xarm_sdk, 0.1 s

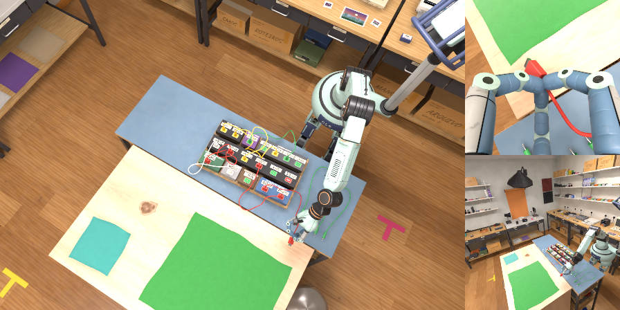R 724 88 109, 64 -17 -75, -73 -45 -51, 1, tips 0 -6 131, 9 4 133, -9 4 133. Base. Camera 1089 -24 1626, -34 -18 -92, -51 86 2
arm.set_servo_cartesian([724.5, 88.0, 108.9, -145.7, -24.2, -73.6])
arm.set_gripper_position(5)
arm.move_thumb(0.0, -6.3, 130.5)
arm.move_index(8.9, 3.5, 132.7)
arm.move_middle(-8.8, 3.5, 132.7)
base.move(0.0, 0.0, 0.0)

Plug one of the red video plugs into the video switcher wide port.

arm.set_servo_cartesian([712.3, 81.1, 118.3, -148.5, -31.4, -66.3])
arm.set_gripper_position(0)
arm.move_thumb(0.0, 0.9, 125.5)
arm.move_index(-5.5, -3.6, 120.7)
arm.move_middle(5.5, -3.1, 121.4)
